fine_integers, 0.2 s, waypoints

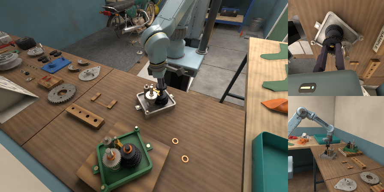R 585 113 142, -3 17 -98, 99 17 0, 22. Base. Camera 1006 273 538, -60 -35 -72, -48 88 -3
58468,11348,14222,-19361,-22935,-1740,2175,0,0,0

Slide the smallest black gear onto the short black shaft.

58450,11436,14155,-19357,-22937,-1725,50,-9,2,0
